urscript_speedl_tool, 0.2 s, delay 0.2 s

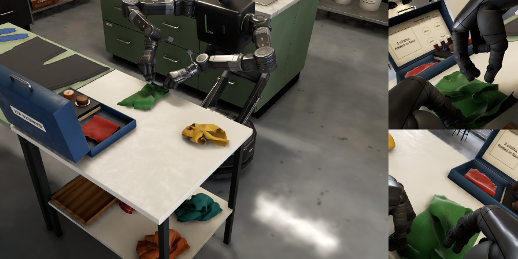R -178 981 1671, 13 97 -20, -36 -14 -92, 16, tips 15 32 123, 24 62 125, 6 63 124, -10 40 65, -21 39 59. L -103 1017 1639, -49 87 2, 74 41 54, 0, tips 17 -40 125, 24 -51 126, 6 -51 126, -10 -43 55, -22 -42 51. Base. Camera 1044, 2 61 79, 100 -3 0

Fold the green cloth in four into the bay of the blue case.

speedl(in_tool([0.002, 0.013, 0.035, 0.10, -0.07, 0.22]), a=5) # right
rq_move(199) # right
set_thumb([0.000, 0.000, 0.000]) # right
set_index([0.000, 0.000, 0.000]) # right
set_middle([0.000, 0.000, 0.000]) # right
set_ring([0.000, 0.000, 0.000]) # right
set_little([0.000, 0.000, 0.000]) # right
speedl(in_tool([0.000, 0.000, 0.000, 0.00, 0.00, 0.00]), a=5) # left
rq_move(255) # left
set_thumb([0.000, 0.000, 0.000]) # left
set_index([0.000, 0.000, 0.000]) # left
set_middle([0.000, 0.000, 0.000]) # left
set_ring([0.000, 0.000, 0.000]) # left
set_little([0.000, 0.000, 0.000]) # left
set_base([0.000, 0.000, 0.00])
